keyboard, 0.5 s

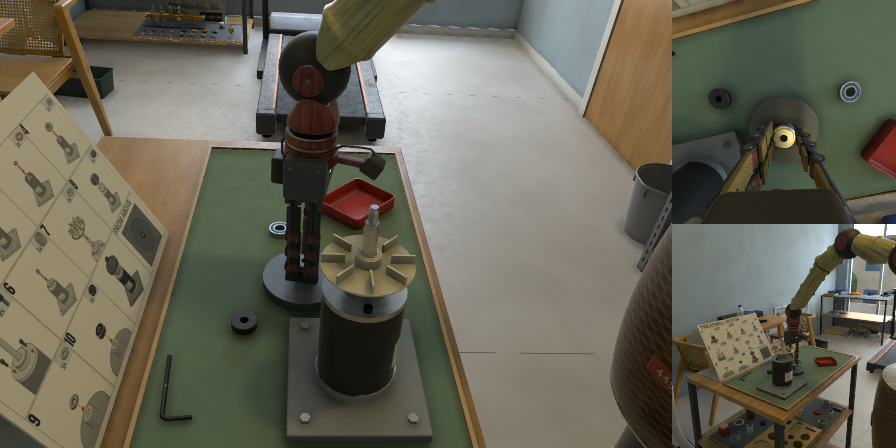R -11 515 643, -1 100 0, 14 0 99, 34. Base. Camera 568, 4 57 82, 100 -6 0

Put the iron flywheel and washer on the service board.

> a2 r4 w1 x34
